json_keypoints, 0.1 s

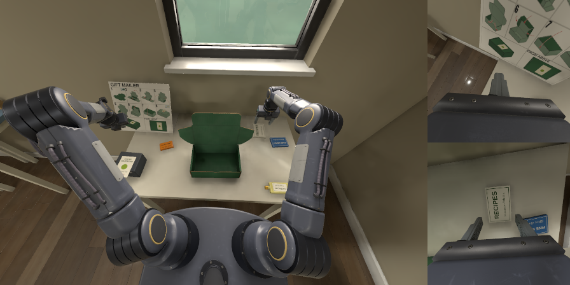R 681 -253 103, 13 0 -99, -3 -100 0, 74. L 557 530 158, 46 21 -86, 38 -92 -2, 0. Base. Head 3 54. Camera 48 5 749, 58 4 -81, 6 -100 0
{"right": {"points": [665.2, -253.1, 222.3, 682.3, -206.5, 103.4, 679.5, -300.4, 103.3]}, "left": {"points": [501.3, 505.1, 261.3, 560.4, 520.8, 157.6, 552.7, 539.3, 158.0]}, "base": [0.0, 0.0, 0.000], "head": [0.061, 0.943]}

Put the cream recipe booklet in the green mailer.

{"right": {"points": [664.5, -252.9, 222.7, 683.4, -189.2, 104.0, 679.2, -317.2, 103.8]}, "left": {"points": [534.9, 557.5, 245.0, 602.4, 580.4, 147.9, 593.7, 598.7, 148.3]}, "base": [0.0, 0.1, 0.000], "head": [0.060, 0.943]}
